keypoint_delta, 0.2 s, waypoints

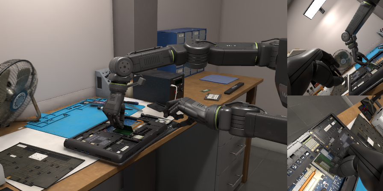R -79 399 1008, 19 93 32, -48 37 -79, 0, tips 12 35 105, 20 45 106, 6 46 105, -8 35 48, -18 35 43. L 79 304 803, -65 64 41, 54 77 -34, 23, tips 13 -22 105, 20 -57 106, 5 -57 105, -8 -34 55, -18 -33 50. Camera 450, 0 28 96, 100 0 0

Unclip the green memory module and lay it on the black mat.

R501497501498502498498502498t502513495i498493498m499494497r500500500l500500500 L500501500502503500497496502t500500500i500501500m500501500r500499500l500500500
